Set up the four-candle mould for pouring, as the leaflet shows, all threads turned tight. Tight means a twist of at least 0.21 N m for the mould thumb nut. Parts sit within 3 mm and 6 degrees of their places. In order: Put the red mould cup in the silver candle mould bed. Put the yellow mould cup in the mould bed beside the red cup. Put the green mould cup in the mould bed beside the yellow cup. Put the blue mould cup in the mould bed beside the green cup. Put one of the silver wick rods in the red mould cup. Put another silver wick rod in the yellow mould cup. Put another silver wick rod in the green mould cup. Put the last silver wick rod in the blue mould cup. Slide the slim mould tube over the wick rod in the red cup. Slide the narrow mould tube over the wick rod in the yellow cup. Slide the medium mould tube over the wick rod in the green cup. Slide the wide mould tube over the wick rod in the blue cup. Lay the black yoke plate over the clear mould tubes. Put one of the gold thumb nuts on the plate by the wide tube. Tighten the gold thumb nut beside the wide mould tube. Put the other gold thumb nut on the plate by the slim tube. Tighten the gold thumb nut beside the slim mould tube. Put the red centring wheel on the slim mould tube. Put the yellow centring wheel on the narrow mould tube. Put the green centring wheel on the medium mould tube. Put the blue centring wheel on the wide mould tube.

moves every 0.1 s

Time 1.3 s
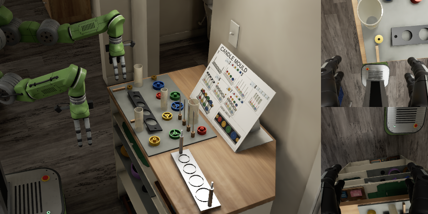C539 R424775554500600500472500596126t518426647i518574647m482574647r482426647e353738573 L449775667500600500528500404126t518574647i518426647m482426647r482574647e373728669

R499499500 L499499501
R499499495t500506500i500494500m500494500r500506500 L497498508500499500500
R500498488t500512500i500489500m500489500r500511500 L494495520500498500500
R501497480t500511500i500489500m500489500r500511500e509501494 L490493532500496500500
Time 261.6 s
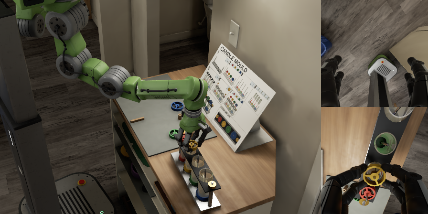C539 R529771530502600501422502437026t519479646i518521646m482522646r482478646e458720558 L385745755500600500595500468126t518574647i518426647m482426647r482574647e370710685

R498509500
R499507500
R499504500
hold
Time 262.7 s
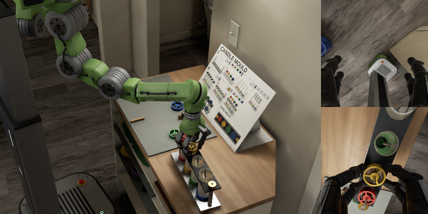C539 R529773530502600501422502437031t519477646i518524646m482524646r482476646e458722558 L385745755500600500595500468126t518574647i518426647m482426647r482574647e370710685

Rt500494500i500506500m500506500r500494500
Rt500491500i500509500m500509500r500491500
hold
Ri500505500
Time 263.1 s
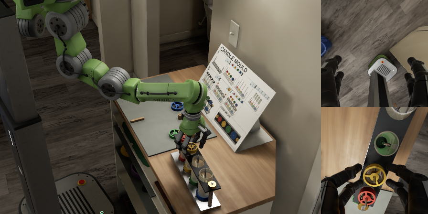C539 R529773530502600501422502437048t519468646i518532646m482532646r482467646e458722558 L385745755500600500595500468126t518574647i518426647m482426647r482574647e370710685

R498497500500501500500t500498500
R496485503500503500500
R493474508500505500500
R491472521500507500500
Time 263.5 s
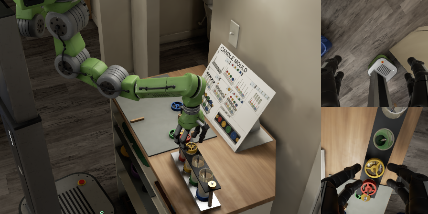C539 R528767532503600501419503441051t519467646i518533646m482533646r482466646e456720559 L385744754500600500595500468126t518574647i518426647m482426647r482574647e370710685

R489478536500507501500
R485488547500506501500
R482499552500505502500
R482510552500504502500
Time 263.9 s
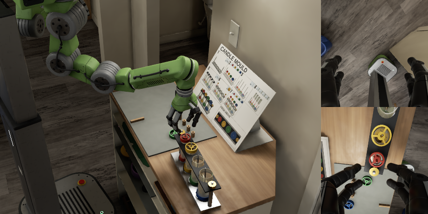C539 R522763552502600500414501448051t519467646i518533646m482533646r482466646e449721567 L385745755500600500595500468126t518574647i518426647m482426647r482574647e370710685

R484518550500503501500e480512517
R487528546500502501500e482514515
R490534542501502501500
R493538536
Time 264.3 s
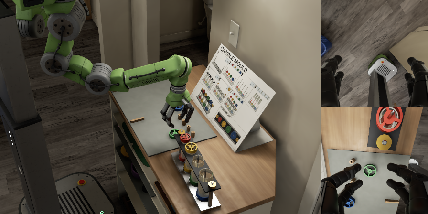C539 R517775571500600499413500451051t519467646i518533646m482533646r482466646e442727573 L385745755500600500595500468126t518574647i518426647m482426647r482574647e370710685

R496540530501501500500
R497539524
R498533518
R498519510
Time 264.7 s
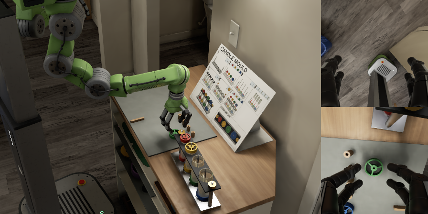C539 R516790580500600500412500452051t519467646i518533646m482533646r482466646e440734576 L385745755500600500595500468126t518574647i518426647m482426647r482574647e370710685

R498507503
R499500499
hold
hold
hold
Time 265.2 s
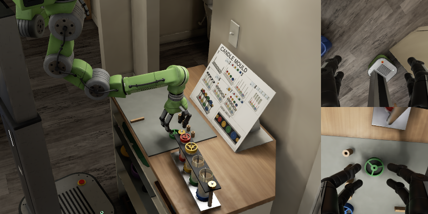C539 R516791581500600500413500452051t519467646i518533646m482533646r482466646e439735576 L385745755500600500595500468126t518574647i518426647m482426647r482574647e370710685

R500511499500501501500
R500522499
R500524499500500500500
R500519499
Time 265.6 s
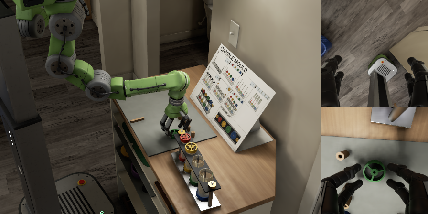C539 R516798581499600500412499452051t519467646i518533646m482533646r482466646e440737576 L385745755500600500595500468126t518574647i518426647m482426647r482574647e370710685

R499511499
hold
hold
hold
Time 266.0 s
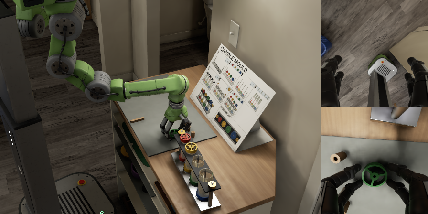C539 R516801580500600500412500452051t519467646i518533646m482533646r482466646e439738576 L385745755500600500595500468126t518574647i518426647m482426647r482574647e370710685

Rt500502500i500498500m500498500r500502500
Rt500507500i500492500m500492500r500508500
Rt500511500i500489500m500488500r500511500
Rt500510500i500490500m500490500r500511500
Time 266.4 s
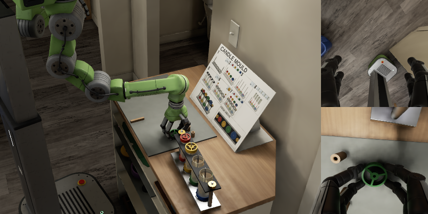C539 R516801580500600500412500452037t519474646i518526647m482526647r482473646e439738576 L385745755500600500595500468126t518574647i518426647m482426647r482574647e370710685

Rt500501500i500496499m500496499r500503499
Rt500504498i500491497m500491497r500508497
R499498499t499508497i500486495m500486495r500513496
R500484498i500488496
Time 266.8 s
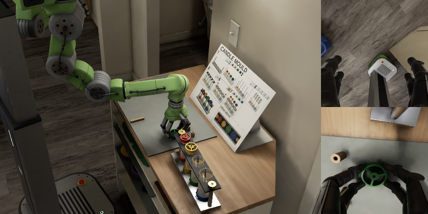C539 R516800580500600500412500452034t519474646i518525646m482525646r482474646e439738576 L385745755500600500595500468126t518574647i518426647m482426647r482574647e370710685

R501468495500500501500i500489497
R503455490t500508498m500489497
R504449485500500502500
R506447479
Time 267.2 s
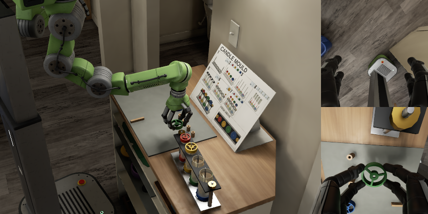C539 R517781576498600500412499452034t519474646i518525646m482525646r482474646e442732575 L385745755500600500595500468126t518574647i518426647m482426647r482574647e370710685

R508448474
R511452467500500501500
R513457462
R514465456
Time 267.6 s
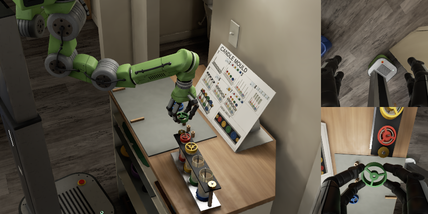C539 R522762562498600500412498452034t519474646i518525646m482525646r482474646e449721571 L385745755500600500595500468126t518574647i518426647m482426647r482574647e370710685

R514474451
R513484447
R512492444500500499500
R510501445500500498500
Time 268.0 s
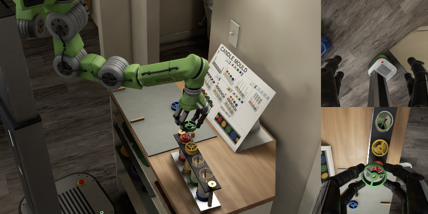C539 R528757539498600501412498452034t519474646i518525646m482525646r482474646e457714563 L385745755500600500595500468126t518574647i518426647m482426647r482574647e370710685

R509507447
R507511453499500498500
R504512461
R501508478
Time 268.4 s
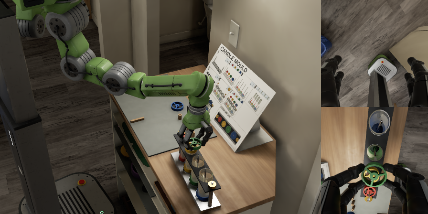C539 R531762521499600501412499452034t519474646i518525646m482525646r482474646e463713554 L385744754500600500595500468126t518574647i518426647m482426647r482574647e370710685

R500502493
R499500500
hold
hold
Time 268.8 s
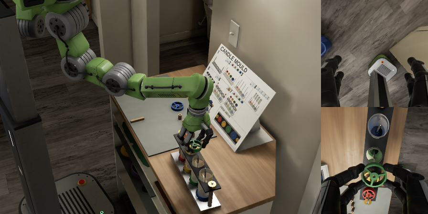C539 R531762520500600500412500452034t519474646i518525646m482525646r482474646e463714553 L385745755500600500595500468126t518574647i518426647m482426647r482574647e370710685

hold
R499499500
R499499501
hold
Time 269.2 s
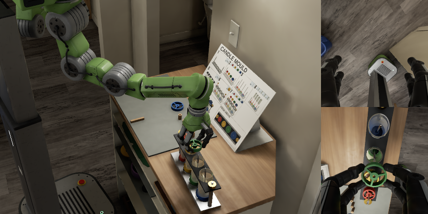C539 R531762521500600500412500452034t519474646i518525646m482525646r482474646e463714553 L385744754500600500595500468126t518574647i518426647m482426647r482574647e370710685

hold
hold
R501500494500500499500
R504501488
R506503484500500499500
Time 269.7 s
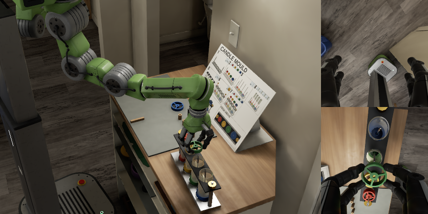C539 R532762518500600500412500452034t519474646i518525646m482525646r482474646e464714552 L385745755500600500595500468126t518574647i518426647m482426647r482574647e370710685

R506505483500500498500
R504508489
R501510496
R499511500
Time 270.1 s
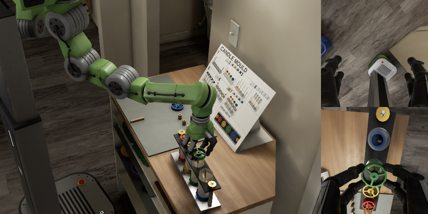C539 R534766514501600501412502452034t519474646i518525646m482525646r482474646e466714549 L385744754500600500595500468126t518574647i518426647m482426647r482574647e370710685

R498511500
R498512501
R499511500
R499510500
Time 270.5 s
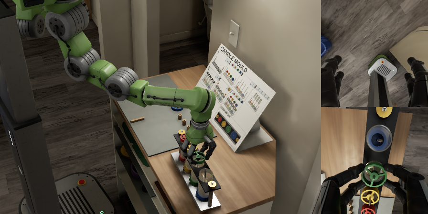C539 R534771514502600500412502452034t519474646i518525646m482525646r482474646e465717550 L385745755500600500595500468126t518574647i518426647m482426647r482574647e370710685

R499507500
hold
R499500500
hold
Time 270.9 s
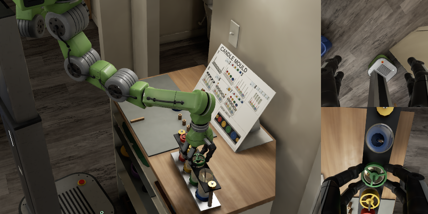C539 R534773514502600500412502452034t519474646i518525646m482525646r482474646e465718550 L385744754500600500595500468126t518574647i518426647m482426647r482574647e370710685

hold
Rt500504499i500495499m500494499r500507499
Rt500501500i500499500m500499500r500501500
Rt500499500i500501500m500501500r500499500
Rt500498500i500501500m500501500r500498500
Rt500498500i500502500m500502500r500498500
Rt500497500i500503500m500503500r500498500
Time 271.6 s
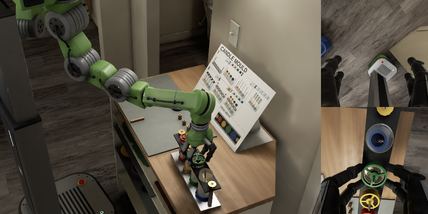C539 R534773514502600500412502452040t519471646i518527646m482527646r482471646e465718550 L385745755500600500595500468126t518574647i518426647m482426647r482574647e370710685

Rt500491500i500509500m500510500r500492500
Rt500493500i500509500
hold
hold
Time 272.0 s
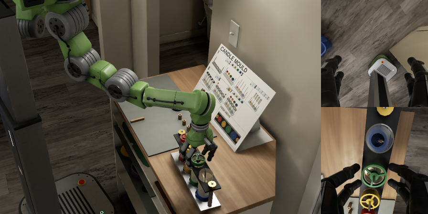C539 R534773514502600500412502452056t519464646i518536646m482536646r482464646e465718550 L385744754500600500595500468126t518574647i518426647m482426647r482574647e370710685

R498492502t500499500
R496479506
R492473517500501501500
R488477532
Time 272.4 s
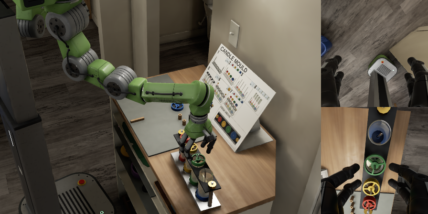C539 R533765519502600500412501453057t519463646i518536646m482537646r482464646e464716552 L385744754500600500595500468126t518574647i518426647m482426647r482574647e370710685

R484484545
R482489553
R481494558500501501500
R481499560
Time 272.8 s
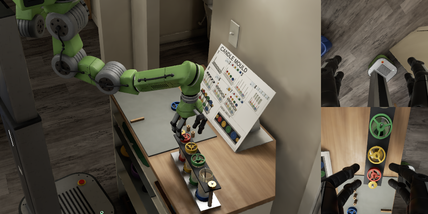C539 R526761541502600499411501454057t519463646i518536646m482537646r482464646e455718562 L385745755500600500595500468126t518574647i518426647m482426647r482574647e370710685

R482504561
R484508561
R487513561
R490516561502499501500
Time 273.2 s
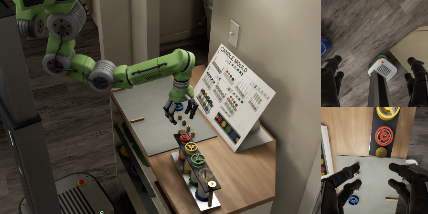C539 R520765566501600499411501454057t519463646i518536646m482537646r482464646e446723572 L385745755500600500595500468126t518574647i518426647m482426647r482574647e370710685

R493519560
R495521559
R497522558501499500500
R498523558
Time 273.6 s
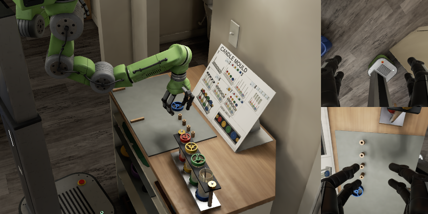C539 R518774591501600499412500452057t519463646i518536646m482537646r482464646e444729578 L385745755500600500595500468126t518574647i518426647m482426647r482574647e370710685

R500523557
R501523556
R501523554
R501523551501499500500
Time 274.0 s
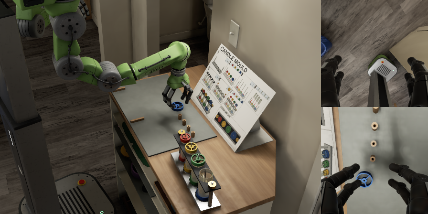C539 R519784615500600499412500452057t519463646i518536646m482537646r482464646e447733585 L385745755500600500595500468126t518574647i518426647m482426647r482574647e370710685

R502521546
R502518541
R501513529
R500506513
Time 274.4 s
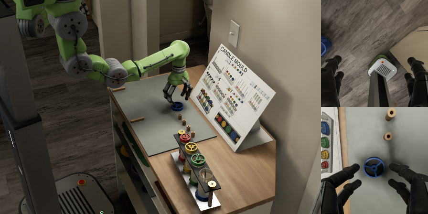C539 R520791630500600499413500451057t519463646i518536646m482537646r482464646e452733593 L385745755500600500595500468126t518574647i518426647m482426647r482574647e370710684

hold
hold
hold
hold
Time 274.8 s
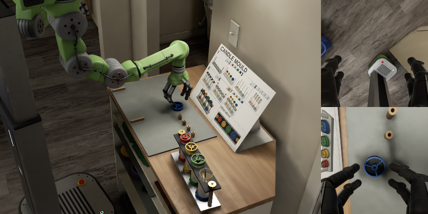C539 R520791630500600500413500451057t519463646i518536646m482537646r482464646e452734593 L385745755500600500595500468126t518574647i518426647m482426647r482574647e370710684

hold
R500500498
R500500498
hold
hold
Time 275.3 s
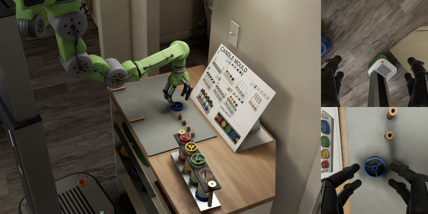C539 R520791630500600500413500451057t519463646i518536646m482537646r482464646e452734593 L385745755500600500595500468126t518574647i518426647m482426647r482574647e370710684

R499510498
R499521498501501500500
R499524498
R500520499500500500500
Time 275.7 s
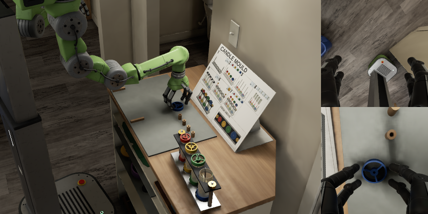C539 R520798629500600500412500452057t519463646i518536646m482537646r482464646e452735592 L385745755500600500595500468126t518574647i518426647m482426647r482574647e370710684

R500511499
hold
hold
R499499499
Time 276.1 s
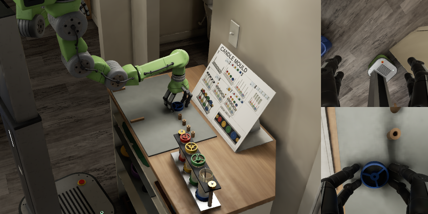C539 R520801629500600500412500452057t519463646i518536646m482537646r482464646e452736592 L385745755500600500595500468126t518574647i518426647m482426647r482574647e370710684

hold
hold
Rt499505500i500495500m500495500r500505500
Rt499511500i500489500m500489500r500511500
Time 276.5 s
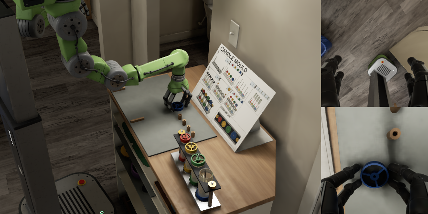C539 R520801629500600500412500452052t518466646i518534646m482534646r482466646e452736592 L385745755500600500595500468126t518574647i518426647m482426647r482574647e370710684

Rt500511500i500488500m500488500r500511500
Rt500503500i500495500m500495500r500505500
Rt500504499i500492498m500491498r500509498
Rt500509497i500486496m500485496r500515496
R500492498
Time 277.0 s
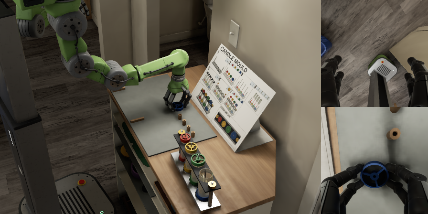C539 R520801629500600500412500452042t518471646i518529646m482530646r482470647e452736592 L385745755500600500595500468126t518574647i518426647m482426647r482574647e370710684

R500477497
R504466488
R510462472
R515465458
